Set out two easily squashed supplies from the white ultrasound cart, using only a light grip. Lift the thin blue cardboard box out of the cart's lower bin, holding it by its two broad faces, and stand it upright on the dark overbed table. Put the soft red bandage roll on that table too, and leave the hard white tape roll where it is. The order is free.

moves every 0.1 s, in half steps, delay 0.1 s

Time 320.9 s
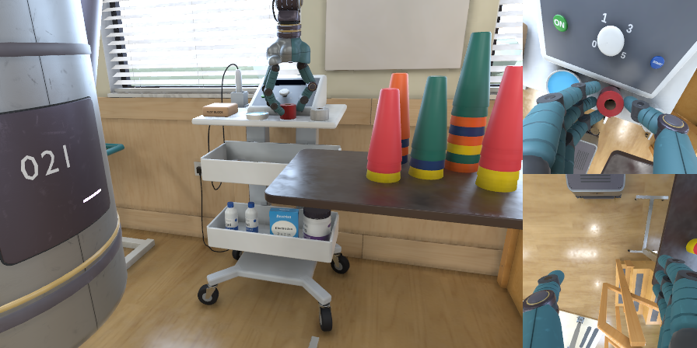C519 R590498326499600500530501595202t500381732i537616735m500616735r463616735e491361309 L522549582499599514600500504058t500545732i537469735m500459735r463473734e497394484

Li500506500r500505500
Li500506500r500505500
Li500506500r500505500
Li500506500r500505500
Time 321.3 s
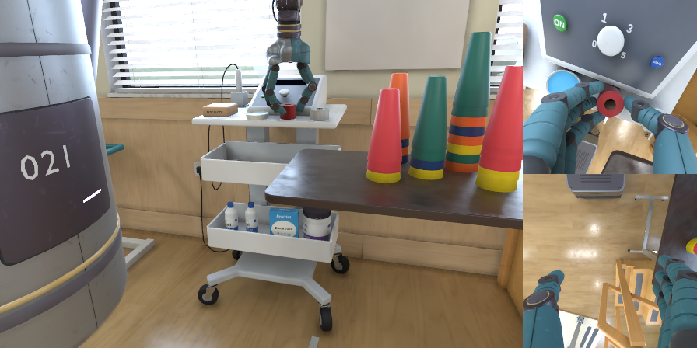C519 R590498326499600500530501595202t500381732i537616735m500616735r463616735e491361309 L522549582499599514600500504058t500545732i537476735m500459735r463479734e497394484

Li500507499r500505500
Li500507499r500500499
Li500507499r500499500
Li500507499
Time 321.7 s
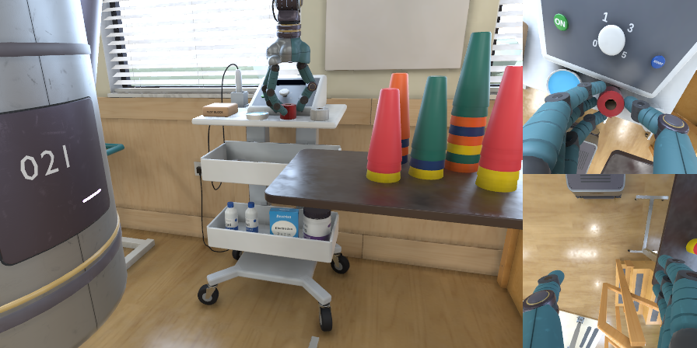C519 R590498325499600500530501595202t500381732i537616735m500616735r463616735e491361309 L521549581499599514600500505058t500545732i537480735m500459735r463483735e497394484

Li500508499
Li500508499
Li500509499
Lt500498500i500505498m500502500r500501500
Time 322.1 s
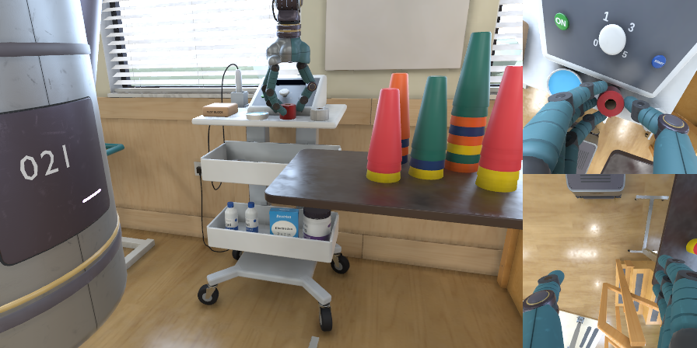C519 R590498325499600500530501595202t500381732i537616735m500616735r463616735e491361309 L521549581499599514600500505058t500545732i537483737m500459735r463481735e497394484

Lt500497499m500502499r500502499
Lt500496499i500505497m500503499
Lr500502499
L500494502
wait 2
L500462496
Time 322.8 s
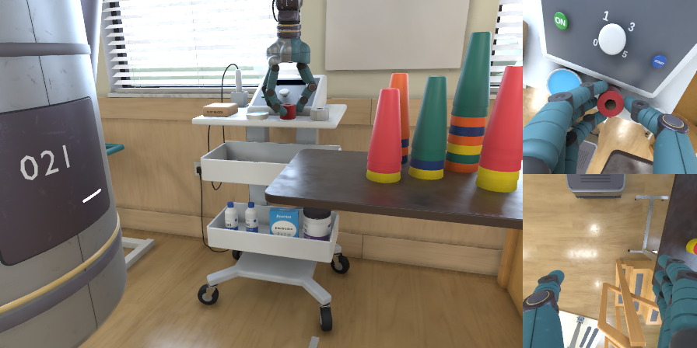C519 R590498326499600500530501595202t500381732i537616735m500616735r463616735e491361309 L521549581499599513600500505055t500544732i537483736m500461734r463482734e497394484

L498432492
L495412488
L491426486
L494454492
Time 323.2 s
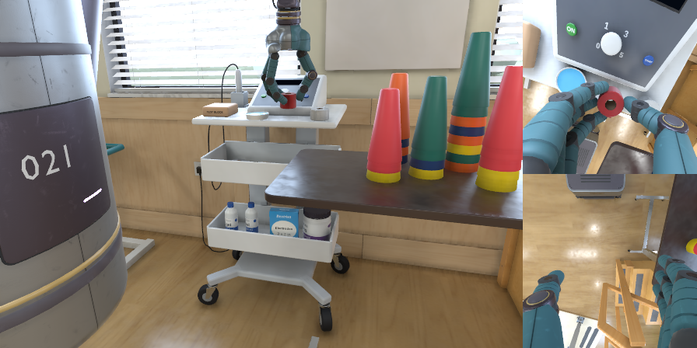C519 R590498325499600500530501595202t500381732i537616735m500616735r463616735e491361309 L521537580500599515600499504054t500544732i537486735m500461734r463483734e496386481

Li500502499
hold
L498498500
hold
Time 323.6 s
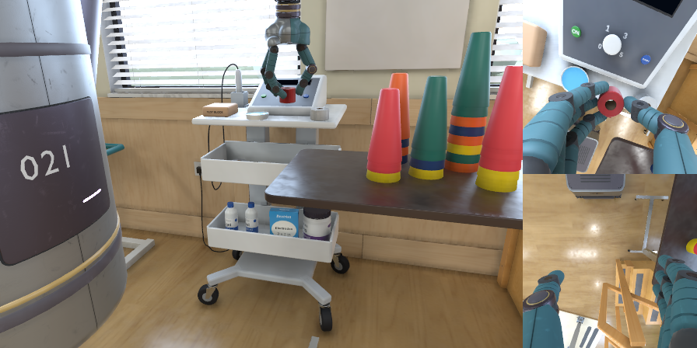C519 R590499326499600500530501595202t500381732i537616735m500616735r463616735e491361309 L521534579499599514600500504054t500544732i537486735m500462734r463483734e495382479

hold
hold
L496494496
hold
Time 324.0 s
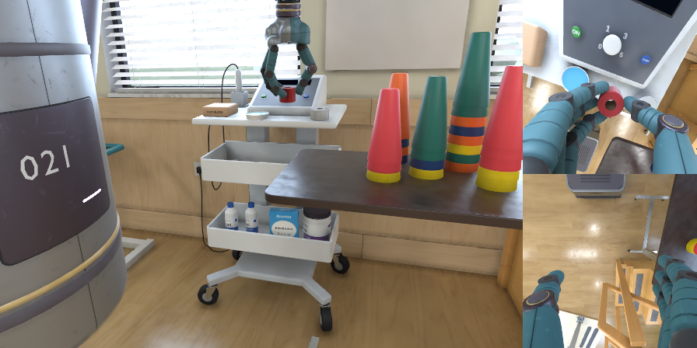C519 R590498325499600500530501595202t500381732i537616735m500616735r463616735e491361309 L521534579499599514600500504054t500544732i537486735m500462734r463483734e495382479

L498494498
hold
hold
hold
L498492464500510500500
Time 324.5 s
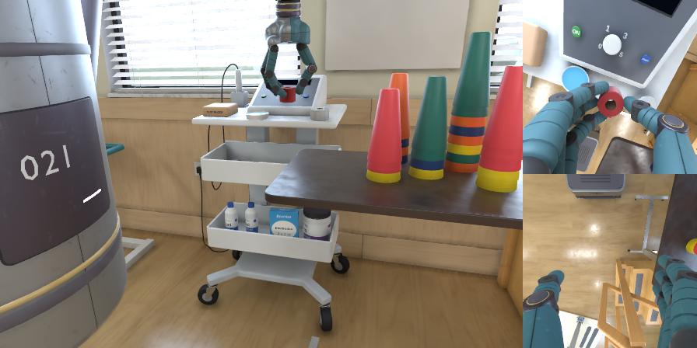C519 R590498326499600500530501595202t500381732i537616735m500616735r463616735e491361309 L521534579499599514600500504054t500544732i537486735m500462734r463483734e495382479

L500488428500518500500
L505484394500526500500
L504484384500528500500
L504492380498530502500
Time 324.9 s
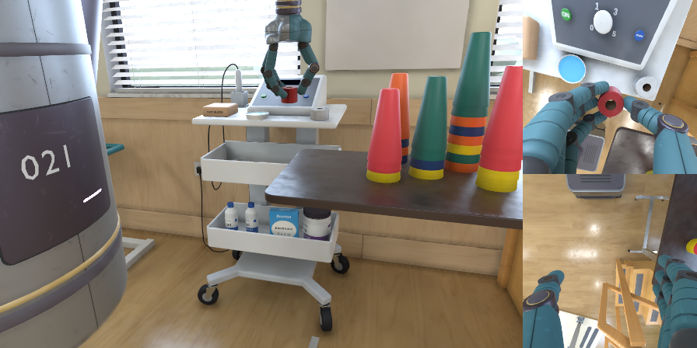C519 R590498325499600500530501595202t500381732i537616735m500616735r463616735e491361309 L522532565502599515600500491054t500544731i537486735m500462734r463483734e494373474

L504500382496530502500
L504506384496530502500e489462473
L504508384496530502500
L504510382496528502500
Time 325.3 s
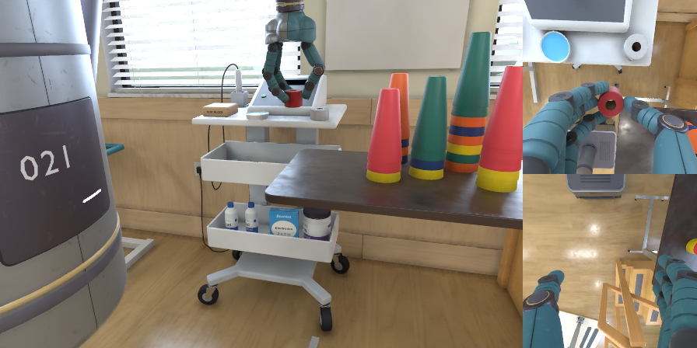C519 R590499326499600500530501595202t500381732i537616735m500616735r463616735e491361309 L523533541505599515595500470054t500544731i537486735m500462734r463483734e490360465

L506512382496528500500
L504514384496530500500
L504516384496530502500
L504516384496528502500
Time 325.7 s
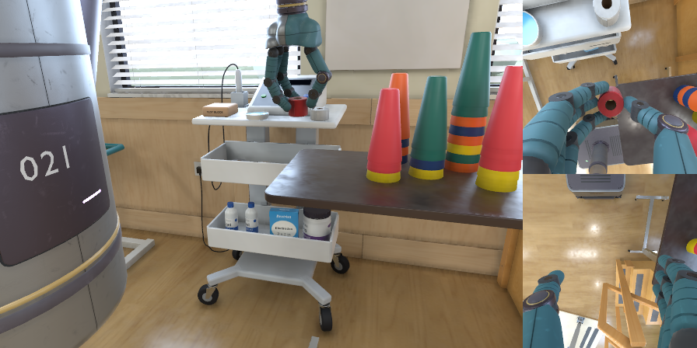C519 R590498325499600500530501595202t500381732i537616735m500616735r463616735e491361310 L524536517507599514587500450053t500544731i537486735m500462734r463483734e488353460

L506516384496528500500
L504516384496530500500
L504516384498530500500
L506516384496528502500i500501500r500503499
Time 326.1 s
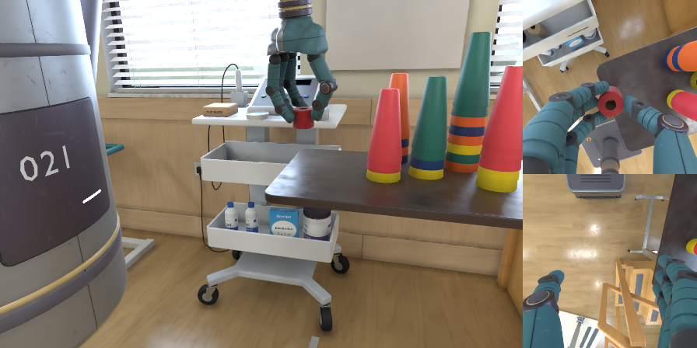C519 R590498326499600500530501595202t500381732i537616735m500616735r463616735e491361310 L525540494510599511574500433053t500544731i537486735m500462734r463483734e489350454

L504518384496528502500
L504526388496528500500
L505538396496526500500
L502554426498520500500
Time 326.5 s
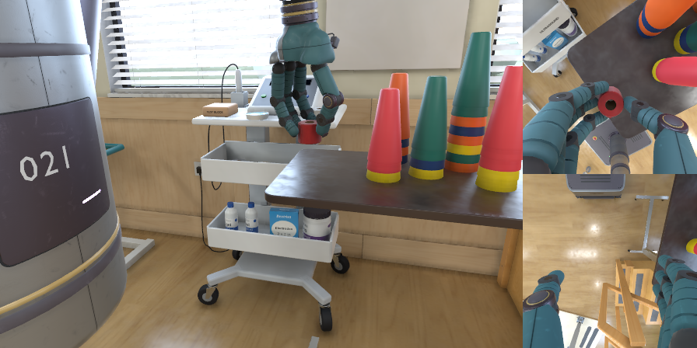C519 R590498325499600500530501595202t500381732i537616735m500616735r463616735e491361310 L526545471511599509560501420053t500544731i537486735m500462734r463483734e494350448

L502564454498512500500
L499560480
R496496500 L498544494498502498500
L498526500
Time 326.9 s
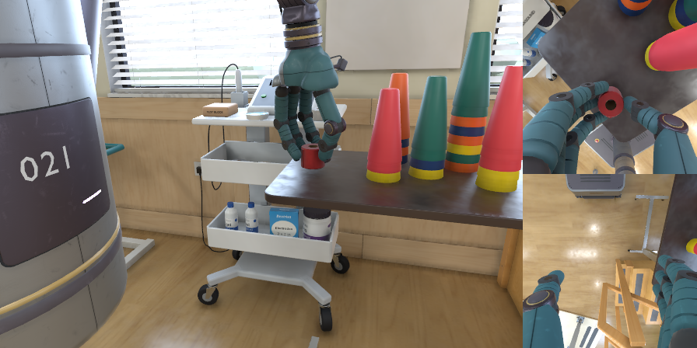C519 R590499326499600500530501595202t500381732i537616735m500616735r463616735e490361310 L527558462511599508554501416053t500544731i537486735m500462734r463484734e504360449

L496516500e513524511
L496506500e510516503
Le506510502
hold
